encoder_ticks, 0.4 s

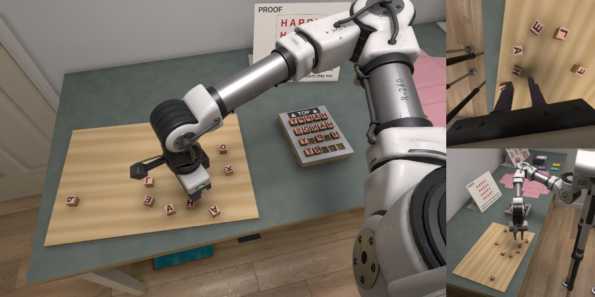R joints 27 99 -97 134 -88 79 -3, 507 219 80, -1 0 -100, 94 33 -1, 31. Torso joints 662. Base. Camera 244 208 612, 55 -13 -83, -24 -97 0
2353,3173,941,3571,1045,2944,2011,31,662,0,0,2048

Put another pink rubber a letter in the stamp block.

2228,3149,914,3504,1023,2933,2188,31,662,0,0,2048
